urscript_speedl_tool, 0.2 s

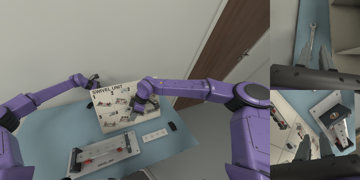R -15 471 255, -34 91 -24, -3 -26 -96, 24. L -222 508 482, 66 72 20, 20 8 -98, 24. Base. Camera 1481, 0 71 71, 100 0 0

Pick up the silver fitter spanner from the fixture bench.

speedl(in_tool([0.000, 0.000, 0.000, 0.00, 0.00, 0.00]), a=5) # right
rq_move(190) # right
speedl(in_tool([-0.002, 0.001, 0.000, 0.00, 0.00, 0.00]), a=5) # left
rq_move(190) # left
set_base([0.000, 0.000, -0.31])
